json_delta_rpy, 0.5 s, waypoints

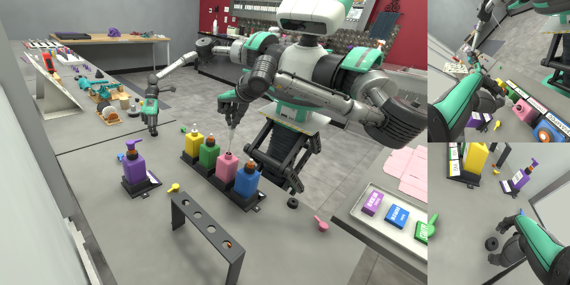R 458 -459 45, 0 1 -100, 65 76 1, 58, tips 15 10 125, 24 83 126, 7 83 125, -10 40 66, -21 39 59. L 436 17 266, -4 -8 -100, 35 93 -9, 0, tips 15 -40 125, 24 -56 126, 6 -55 125, -10 -42 58, -22 -41 53. Base. Camera 901 392 561, -61 -59 -53, -73 68 8

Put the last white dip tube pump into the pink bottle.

{"right": {"position": {"x": 0.2, "y": -0.5, "z": 0.0}, "thumb": {"thumb_x": 0.0, "thumb_y": -0.2, "thumb_z": 0.0}, "index": {"index_x": 0.0, "index_y": 0.2, "index_z": 0.0}, "middle": {"middle_x": 0.0, "middle_y": 0.1, "middle_z": 0.0}, "ring": {"ring_x": 0.0, "ring_y": 0.0, "ring_z": 0.1}, "little": {"little_x": 0.2, "little_y": 0.0, "little_z": 0.1}}, "left": {"position": {"x": 0.0, "y": 0.0, "z": -65.0}, "rotation": {"roll": 0.5, "pitch": -0.7, "yaw": 0.1}, "grip": 0.01, "thumb": {"thumb_x": 1.0, "thumb_y": -7.0, "thumb_z": -2.0}, "index": {"index_x": -1.5, "index_y": 6.0, "index_z": -2.1}, "middle": {"middle_x": -0.1, "middle_y": 2.1, "middle_z": -1.1}, "ring": {"ring_x": -0.1, "ring_y": 0.0, "ring_z": 0.2}, "little": {"little_x": 0.2, "little_y": -0.1, "little_z": 0.0}}, "base": {"forward": 0.2, "left": 0.4, "turn_left": 0.0}}
